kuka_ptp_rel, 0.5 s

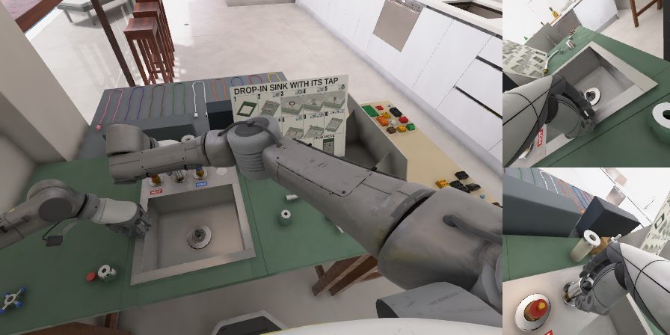R joints 77 -4 -86 58 51 -97 129, 664 141 913, -2 1 -100, 66 -75 -2, 33, tips 14 24 134, 26 73 136, 7 73 136, -11 46 61. L joints 27 67 -48 121 90 -54 -47, 465 259 870, 0 -1 -100, 0 100 -1, 5, tips 17 -40 135, 26 -61 136, 7 -62 136, -11 -44 71. Torso joints 803. Base. Head -12 50. Camera 130 -12 1497, 63 -14 -77, -21 -98 0

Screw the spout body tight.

R: PTP_REL {A1 1.34, A2 11.96, A3 -0.57, A4 10.98, A5 8.59, A6 25.56, A7 -47.40}
R: GRIP(41.3)
R: SET_thumb({thumb_x -0.5, thumb_y -1.3, thumb_z 0.0})
R: SET_index({index_x 0.1, index_y 5.2, index_z 0.0})
R: SET_middle({middle_x 0.0, middle_y 5.5, middle_z 0.1})
R: SET_ring({ring_x 0.0, ring_y -2.1, ring_z 9.7})
L: PTP_REL {A1 -0.06, A2 0.19, A3 0.14, A4 0.03, A5 0.28, A6 0.02, A7 -0.19}
L: GRIP(9.2)
SET_torso({t1 -1.1})
